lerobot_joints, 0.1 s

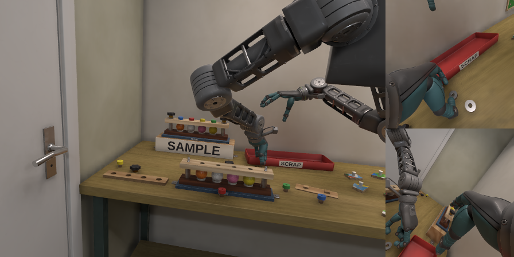R joints -29 3 30 139 72 -73 -54, 355 -261 1097, 38 32 -87, 67 55 50, 96, tips 15 -12 123, 21 106 124, 4 106 125, -13 107 122. L joints 57 13 -106 91 52 -31 25, 320 -146 891, -20 -7 -98, -34 94 0, 23, tips 16 -20 106, 17 -73 108, 6 -44 75, -10 -40 66. Torso joints 527. Base. Camera -126 874 1263, 63 -75 -22, -76 -65 6
{"right_j1.pos": -29.1, "right_j2.pos": 2.6, "right_j3.pos": 29.6, "right_j4.pos": 138.8, "right_j5.pos": 72.0, "right_j6.pos": -73.1, "right_j7.pos": -54.1, "right_grip.pos": 100, "right_thumb_x.pos": 14.9, "right_thumb_y.pos": -12.0, "right_thumb_z.pos": 123.1, "right_index_x.pos": 21.1, "right_index_y.pos": 105.7, "right_index_z.pos": 124.2, "right_middle_x.pos": 4.0, "right_middle_y.pos": 106.3, "right_middle_z.pos": 125.3, "right_ring_x.pos": -12.5, "right_ring_y.pos": 106.7, "right_ring_z.pos": 121.6, "left_j1.pos": 56.7, "left_j2.pos": 13.3, "left_j3.pos": -106.0, "left_j4.pos": 90.8, "left_j5.pos": 51.7, "left_j6.pos": -31.4, "left_j7.pos": 25.1, "left_grip.pos": 24, "left_thumb_x.pos": 16.4, "left_thumb_y.pos": -20.4, "left_thumb_z.pos": 106.0, "left_index_x.pos": 16.5, "left_index_y.pos": -73.0, "left_index_z.pos": 107.5, "left_middle_x.pos": 6.1, "left_middle_y.pos": -43.6, "left_middle_z.pos": 74.5, "left_ring_x.pos": -9.9, "left_ring_y.pos": -40.3, "left_ring_z.pos": 66.2, "t1.pos": 526.5, "forward.pos": 0.0, "left.pos": 0.0, "turn_left.pos": 0.0}

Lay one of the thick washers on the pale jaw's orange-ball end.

{"right_j1.pos": -29.1, "right_j2.pos": 2.6, "right_j3.pos": 29.6, "right_j4.pos": 138.8, "right_j5.pos": 72.1, "right_j6.pos": -73.1, "right_j7.pos": -54.2, "right_grip.pos": 100, "right_thumb_x.pos": 14.9, "right_thumb_y.pos": -12.0, "right_thumb_z.pos": 123.1, "right_index_x.pos": 21.1, "right_index_y.pos": 105.6, "right_index_z.pos": 124.3, "right_middle_x.pos": 3.9, "right_middle_y.pos": 106.3, "right_middle_z.pos": 125.3, "right_ring_x.pos": -12.6, "right_ring_y.pos": 106.7, "right_ring_z.pos": 121.6, "left_j1.pos": 56.0, "left_j2.pos": 12.6, "left_j3.pos": -106.6, "left_j4.pos": 88.9, "left_j5.pos": 52.7, "left_j6.pos": -30.2, "left_j7.pos": 23.7, "left_grip.pos": 24, "left_thumb_x.pos": 16.4, "left_thumb_y.pos": -20.0, "left_thumb_z.pos": 106.1, "left_index_x.pos": 16.5, "left_index_y.pos": -73.1, "left_index_z.pos": 107.6, "left_middle_x.pos": 6.1, "left_middle_y.pos": -43.3, "left_middle_z.pos": 74.7, "left_ring_x.pos": -9.6, "left_ring_y.pos": -40.3, "left_ring_z.pos": 66.4, "t1.pos": 526.6, "forward.pos": -0.1, "left.pos": -0.1, "turn_left.pos": 0.0}
